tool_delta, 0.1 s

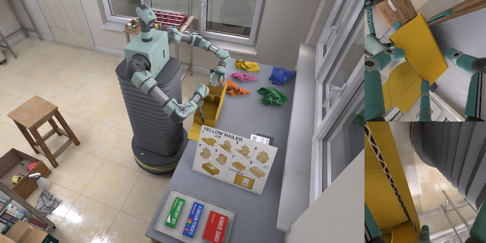R 51 1259 1241, -22 96 20, -53 -29 80, 142, tips 0 -110 127, 96 55 129, -95 54 129. L 234 1188 1437, -28 59 -75, 20 81 56, 78, tips 0 47 147, 41 -24 146, -40 -23 146. Base. Camera 2036, -2 75 67, 100 3 0

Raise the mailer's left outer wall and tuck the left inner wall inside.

R506500513488502504500t500512509i499499500m497500497 L499514515500500500501i500500500m500500500 B500500500
